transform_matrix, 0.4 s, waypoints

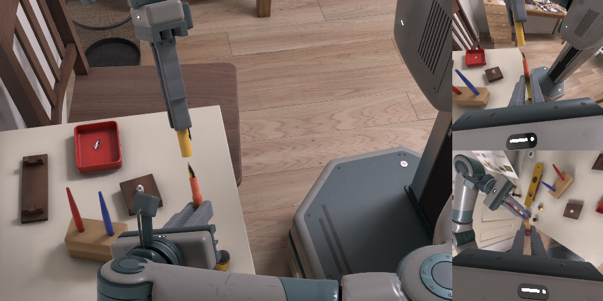R 598 172 1064, -5 62 -78, 12 -78 -62, 15. L 593 262 958, -44 -70 -56, -90 32 30, 13. Base. Camera 681 789 1787, -15 -60 -79, -97 24 0
right matrix: 0.991 0.120 -0.053 0.598 0.127 -0.775 0.619 0.172 0.034 -0.620 -0.784 1.064; gripper: 0.015
left matrix: 0.036 -0.898 -0.438 0.593 -0.637 0.317 -0.703 0.262 0.770 0.304 -0.561 0.958; gripper: 0.013
base: 0.000 0.000 0.000

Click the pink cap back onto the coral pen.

right matrix: 0.992 0.118 -0.052 0.596 0.125 -0.775 0.619 0.178 0.033 -0.621 -0.783 1.056; gripper: 0.000
left gripper: 0.000
